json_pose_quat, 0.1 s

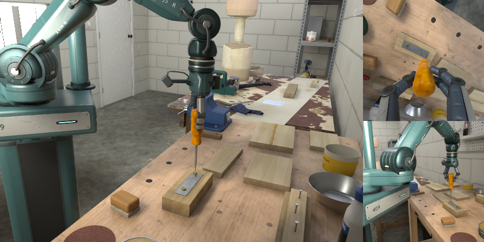R 295 414 187, 0 0 -100, -96 28 0, 19, tips 0 -18 121, 10 17 122, -10 15 122. Camera 890 146 417, -88 33 -33, 34 94 3
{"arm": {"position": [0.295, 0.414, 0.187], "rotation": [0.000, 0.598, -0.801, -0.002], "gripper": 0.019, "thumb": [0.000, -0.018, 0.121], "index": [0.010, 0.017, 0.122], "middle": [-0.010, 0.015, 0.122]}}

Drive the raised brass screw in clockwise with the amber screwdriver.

{"arm": {"position": [0.295, 0.413, 0.185], "gripper": 0.005, "thumb": [0.000, 0.006, 0.110], "index": [0.010, -0.005, 0.112], "middle": [-0.010, -0.002, 0.115]}}
